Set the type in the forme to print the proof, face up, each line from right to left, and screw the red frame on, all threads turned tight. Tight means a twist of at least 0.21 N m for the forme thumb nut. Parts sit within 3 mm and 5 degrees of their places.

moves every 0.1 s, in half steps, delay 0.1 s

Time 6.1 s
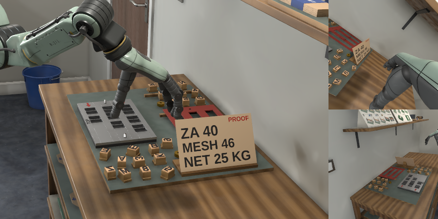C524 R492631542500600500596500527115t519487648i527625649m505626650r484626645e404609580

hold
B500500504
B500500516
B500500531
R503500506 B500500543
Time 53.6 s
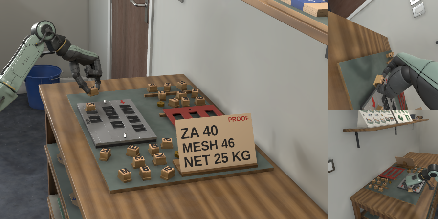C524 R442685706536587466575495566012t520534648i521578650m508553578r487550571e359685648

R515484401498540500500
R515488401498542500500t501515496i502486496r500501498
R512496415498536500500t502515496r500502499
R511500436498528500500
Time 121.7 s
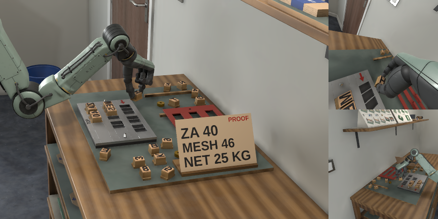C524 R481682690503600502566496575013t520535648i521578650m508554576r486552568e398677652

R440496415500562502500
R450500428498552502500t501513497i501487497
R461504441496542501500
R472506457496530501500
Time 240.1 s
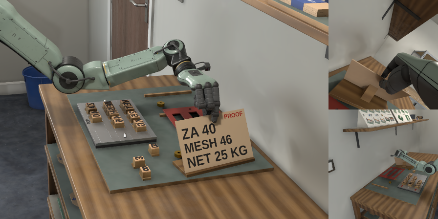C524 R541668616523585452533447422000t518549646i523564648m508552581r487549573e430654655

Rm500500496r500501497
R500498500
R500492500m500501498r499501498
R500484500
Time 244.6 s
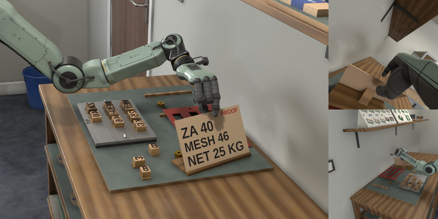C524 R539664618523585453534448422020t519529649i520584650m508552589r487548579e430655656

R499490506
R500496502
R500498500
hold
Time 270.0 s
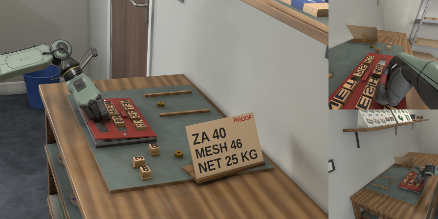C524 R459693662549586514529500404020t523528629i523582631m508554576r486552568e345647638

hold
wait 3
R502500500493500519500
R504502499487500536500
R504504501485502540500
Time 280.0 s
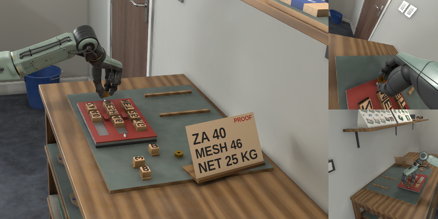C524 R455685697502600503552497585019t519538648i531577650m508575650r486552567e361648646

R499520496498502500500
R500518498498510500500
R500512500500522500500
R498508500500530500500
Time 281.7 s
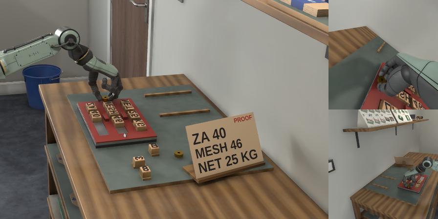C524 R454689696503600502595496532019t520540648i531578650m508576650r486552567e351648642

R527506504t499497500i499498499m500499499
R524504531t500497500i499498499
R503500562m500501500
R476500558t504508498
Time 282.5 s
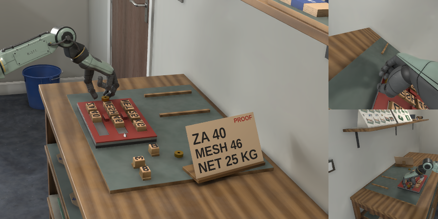C524 R450689701503600502595496532026t520537648i531578650m510585652r486551570e350648640

R548506479m498489497r500498505
R534504526m499492497
R503498564m500499499
R473498556t503508499m500501500
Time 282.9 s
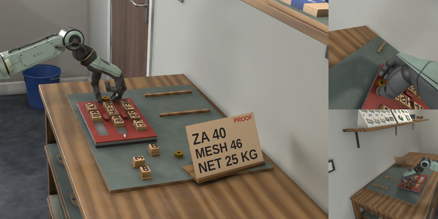C524 R457690699502600501595498532032t517527650i531578650m508576649r486549576e354648643

R454500518t502509498
R466500470t501502500r500500502
R499498434t500499500
R532500443m500498500r500500502
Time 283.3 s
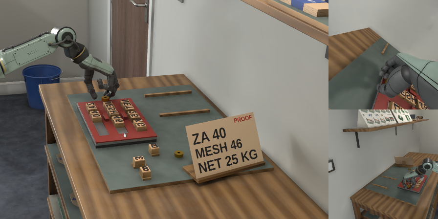C524 R450690701503600502595496532027t520535648i531578650m509585651r486548578e350648641

R548504481m499489497
R534502526m500493498
R501498563m500499500
R473498556t502508499
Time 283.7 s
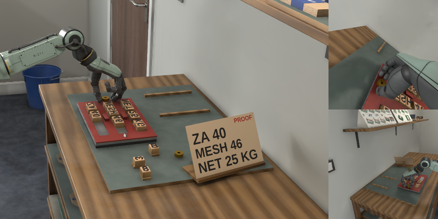C524 R457690699502600501595498532032t517527649i531578650m508577649r486549579e354648643

R454500517t502508499
R465500468t500502500m500501500r500500501
R499498434
R532500443t500499500
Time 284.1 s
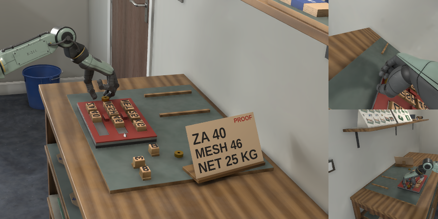C524 R450690701503600502595496532028t520535648i531578650m510585652r486548579e350648640

R548504481m498489497
R534502528m499493498
R503498562m500498500
R473498556t502508499m500501500
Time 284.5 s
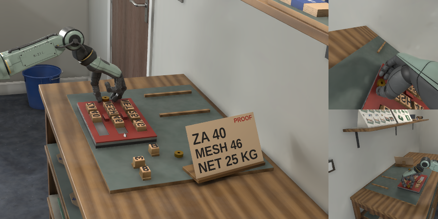C524 R457690700502600501595498532032t518527649i531578650m508577649r486549580e354648643

R454500518t502508499
R465500468t500502500m500501500
R499498432
R532500443t500499500
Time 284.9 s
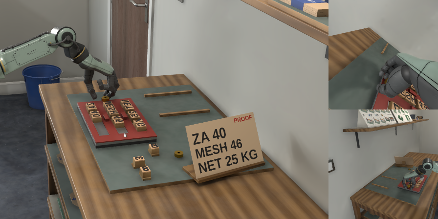C524 R450690701503600502595496532028t520535648i531578650m509586652r486549580e350648641

R548504483m498488497
R534502528m499493498
R501498563m500499500
R473498556t502508499
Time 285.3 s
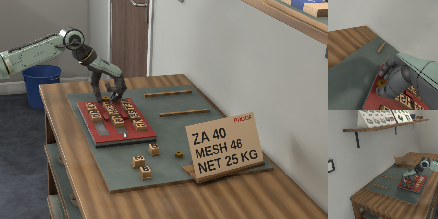C524 R457690700502600501595498532032t518527649i531578650m508577649r486549580e354648643

R454500517t502508499
R465500468t500502500m500501500
R499498434
R532500443t500499500
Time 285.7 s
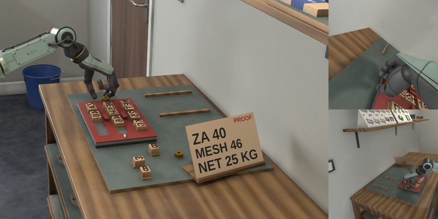C524 R450690701503600502595496532028t520535648i531578650m509585652r486549580e350648640

R548504481t500499500m498489497
R534502526m500493498
R503498562m500498500
R473500556t502507499m500501500
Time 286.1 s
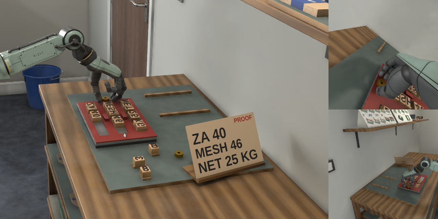C524 R457690699502600501595498532032t518527649i531578650m508577649r486549580e354648643

R454500518t501508499
R456500492t500502500m500501500
hold
Rt500499500
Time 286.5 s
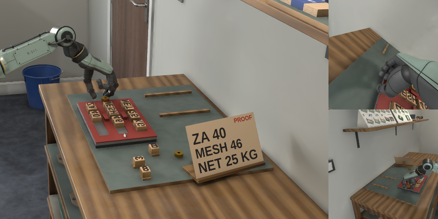C524 R449690703503600501595497532025t520535649i531578650m508578650r486549580e351648641

R502500502
hold
R507500477
R520500441
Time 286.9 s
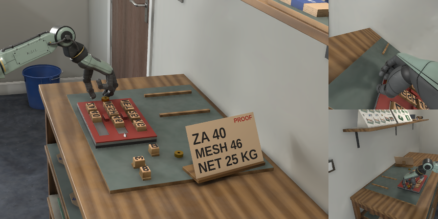C524 R449690703503600501595497532025t519534649i531578650m508579650r486549580e350648640

R537500444
R546504480m498490497
R532502526i499498500m499494498
R501498563m500499500
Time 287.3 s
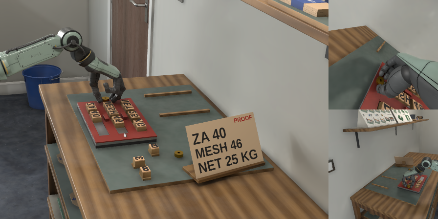C524 R457690696502600501595497532030t518530649i531579650m508578649r486549580e352648642

R472498556t503507499
R454500518t503508499
R465500468500500500500t501502500
R499500432
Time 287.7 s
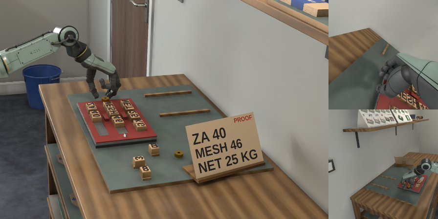C524 R450690704503600501595497532025t520535648i531578650m508578650r486549580e353648642

R530500443t499499500
R548504481m498489497
R534504528m500493498
R501500563m500499500
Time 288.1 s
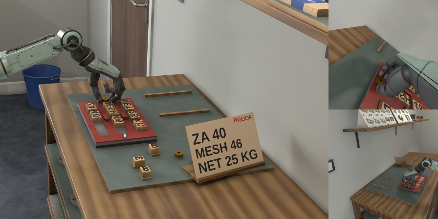C524 R457690697502600501595498532030t518529649i531579650m508578650r486549580e352648642

R471498554t503508499
R454498517t503508499
R466500470t501502500m500501500
R499500434
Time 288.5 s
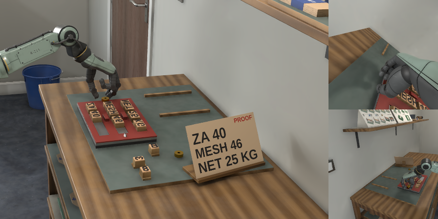C524 R450690704503600500595497532024t520535648i531578650m508578650r486549580e353648642

R532500443
R548504479m498489497
R534502526m500493498
R503500562m500499500
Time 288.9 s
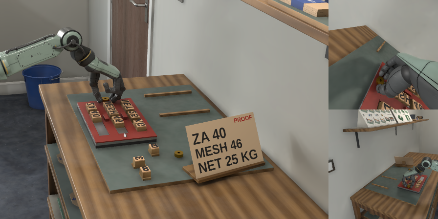C524 R457690696502600501595498532030t519530649i531579650m508578650r486549580e352648642

R473498556
R454498518t502508499
R466500470t500502500
R499500434
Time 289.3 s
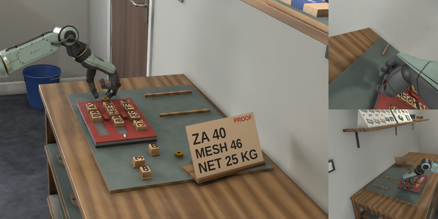C524 R450690704503600500595497532024t520535649i531578650m508578650r486549580e353648642

R532500443t500499500
R548504481t500499500m498489497
R534502526m500493498
R503500562m500499500
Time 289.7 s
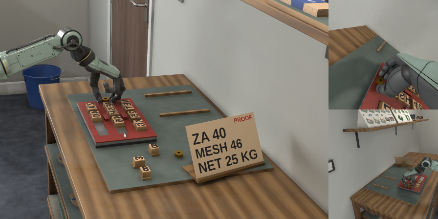C524 R457690697502600501595498532030t519529649i531579650m508578650r486549580e352648642

R473500556t502508499
R452498519t502508499
R465500468t500502500m500501500
R499500432
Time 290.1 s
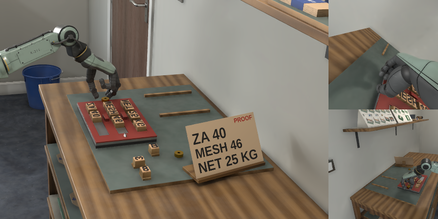C524 R450690704503600500595497532024t520535649i531578650m508578650r486549580e353648642

R532500443t500499500
R548504481m498488497
R534502526m499493498
R503498562m500499500
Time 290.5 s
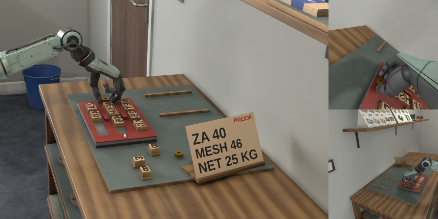C524 R457690696502600501595498532030t519530649i531579650m508578650r486549580e352648642

R473498556t502507499
R452500519t502508499
R466500470t500502500
R501498433
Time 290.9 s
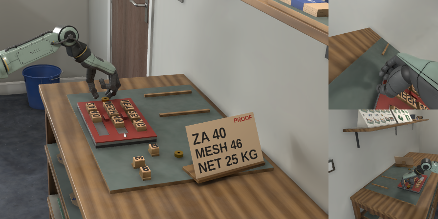C524 R450690704503600500595497532025t520535649i531578650m508578650r486549580e353648642

R532500443t500499500
R548504479m498489496
R534502526m499493497
R503500562m500499500
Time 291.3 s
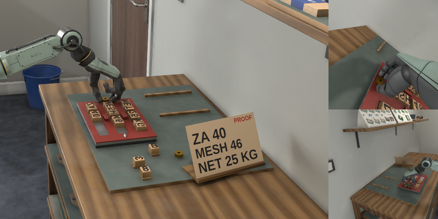C524 R457690696502600501595498532029t519530649i531579650m508578650r486549580e352648642

R473498556t502507499
R452500519t503508499m500501501
R456500492t501502500
hold
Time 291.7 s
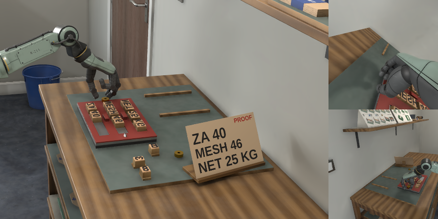C524 R450690704503600500595497532025t520535649i531578650m508578650r486549580e353648642

Rt500499500
R502502502
Rm500499499
R507500477
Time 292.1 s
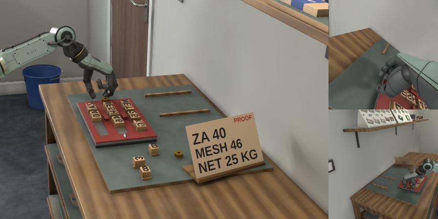C524 R449690704503600501595497532025t520534649i531578650m508578650r486549580e351648640

R518498441
R534500443
R549504475m498489497
R534502524m499492498
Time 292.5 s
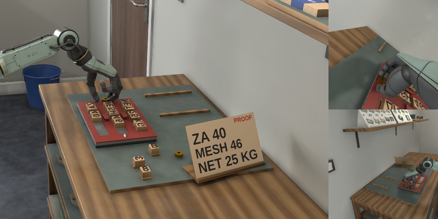C524 R454690696503600501594497533027t520534649i531580650m508580650r486549580e350648641

R501498563m500499500
R472498558t501508499
R452500519t501508499
R465500468t500502500m500501500
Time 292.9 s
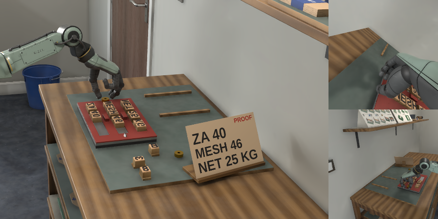C524 R453690705502600500595498532025t519534649i531578650m508578650r486549580e355648644

R501498431
R532500441t500499500
R548504479m498489497
R534502528m499493498
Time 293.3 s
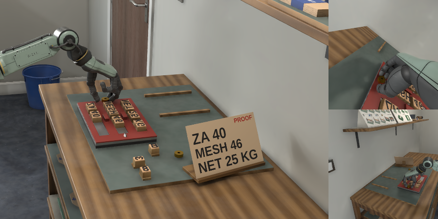C524 R454690696503600501595497532027t519534649i531581650m508581650r486549580e350648641

R501500563m500499500
R472498556t503508499
R454498517t502508499
R465500468t501502500
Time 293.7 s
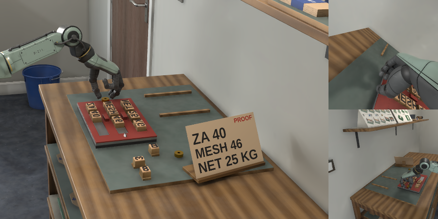C524 R453690705503600501595497532026t519533649i531578650m508578650r486549580e355648643

R499500434
R532500443t500499500
R550504479m498488497
R539504505498486500500m499492497
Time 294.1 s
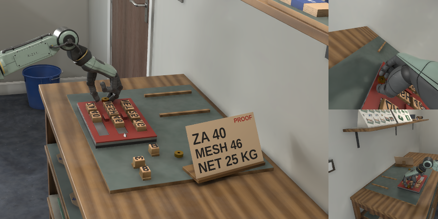C524 R454690696503600501595497532027t520534649i531580650m508581650r486549580e350648641

R515500508500464500500m500498500
R499498506500450500500t500507499m500501500
R494500503500444498500t500508499
R494500499502442498500t500508499
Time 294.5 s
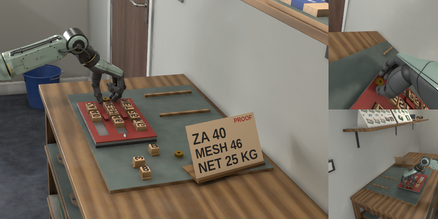C524 R457690697502600501582498558029t519530649i531578650m508577650r486549580e355648644

R494500497502442500500t500507499
R495500497502450500500
R500500498500472500500
hold
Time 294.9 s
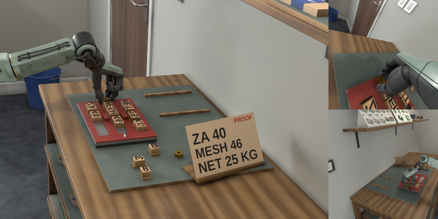C524 R455690696502600503554497584023t520536649i531579650m508578649r486549580e359648646

hold
R500500500t500501500
R500500500500498502500t500499500m500496500
hold
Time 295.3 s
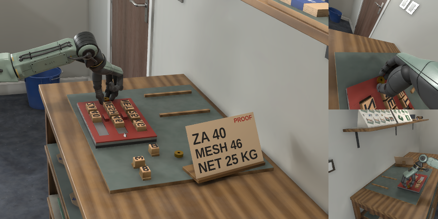C524 R455690696502600502553497585023t520536649i531579650m508578649r486549580e360648646

R500500500500500500500m500496500
R500500500500512500500m500496500
R498500500500526500500m500496500
R498500500500532498500m500495500
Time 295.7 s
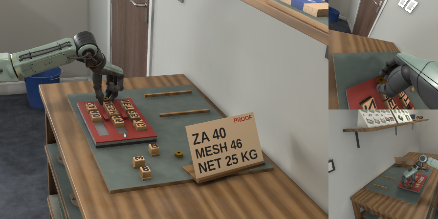C524 R455690696501600502558498582022t520535649i531579650m508573650r486549580e360648646

R498500500500532498500t500506499i500496499m500498499
R498500498500532500500t501518495i499491497m499492496r500500497
R498500498500532500500t503529490i498486496m499487493r500500496
R498500500500532500500t504530488i498485495m499485492
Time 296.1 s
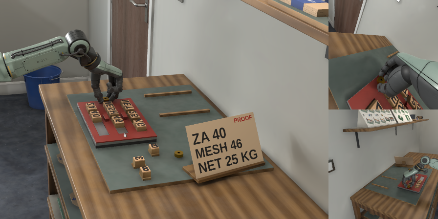C524 R455690696502600502576498565017t518538648i531576649m508572650r486549578e355648644

R498498500500532500500t505523492i498488497m500487494r500500497
R498498500500532498500t506519494i498490497m500488495r500500497
R498498502500530498500t507522493i498488497m499487495r500500497
R498498502500518500500t507526491i497486496m499488495r500501497
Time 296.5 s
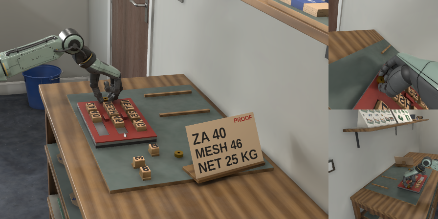C524 R455690696503600501589497545015t516539648i531576650m508570649r486549574e351648643

Rt509529489i497484495m499487494r500501497
Ri497484494r500501497
Rt510528489r500501497
R498498502500502500500r500501497
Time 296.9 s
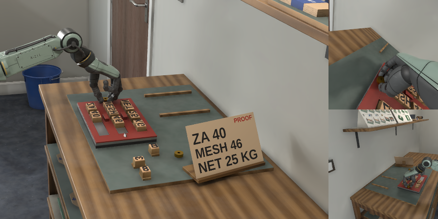C524 R455690696503600501591497540013t515540647i531575650m507569649r486550570e351648642

R498500502500512500500
R498500502500522500500t511528489m500489494r500501499
R498498502500526500500
R498498502500526500500
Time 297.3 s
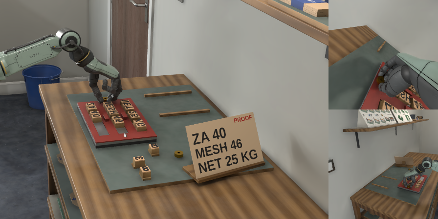C524 R455690696503600501595497530013t515540647i532575650m508569649r486551568e351648642

R498498502500526500500t513528489i496484494
R499498504500526500500
R499498504500528500500
R499498504498526500500t515528489i496483494
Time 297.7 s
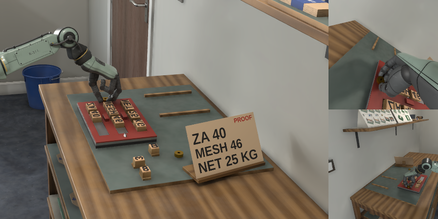C524 R455690696503600501599497511013t514540647i531576650m508569649r486551567e352648642

R499498504498516502500
hold
Rt516529489m499488495
R498498502500502500500
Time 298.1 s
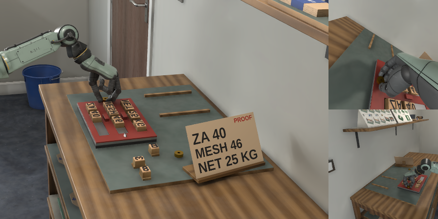C524 R455690696503600500600497502013t514540647i531576650m508569649r486551567e353648642

Rt517529489
hold
Rt514522492i497486495m500492496
Rt505508498i499495499m500497499
Rt500499500i500501500m500501500
hold
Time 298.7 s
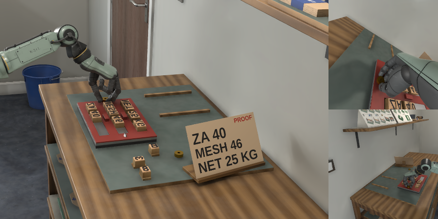C524 R455690696503600500600497502015t514540647i531577650m507570649r486551567e353648642

R500500502t501499500i500501500
Rm500501500
Rt501498500i500502500m500503500
Rt503493500i499507499m500510500r500499503
Rt505491500i499508499m501513500r500498507
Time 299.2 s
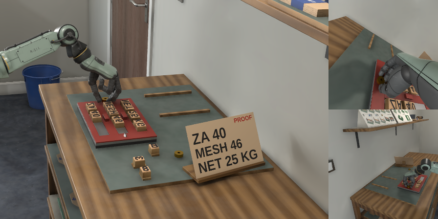C524 R454690696503600500600497502020t514537647i532579650m507572649r486551568e353648642

Rt505494501i499504500m501512500r500497508
Rt503498501i500500501m501508501r500498508
Ri500497501m500501501
Ri500497500m500497500r500500503
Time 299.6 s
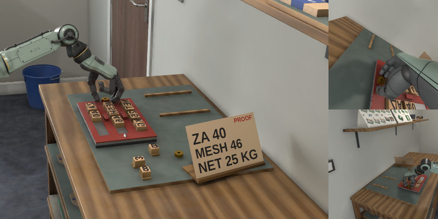C524 R455690696503600500600497502037t519530648i531585650m508586650r486548577e354648642

Rm500496500
R500498500500496500500
R500498500500478500500r500500501
R500500500500456500500
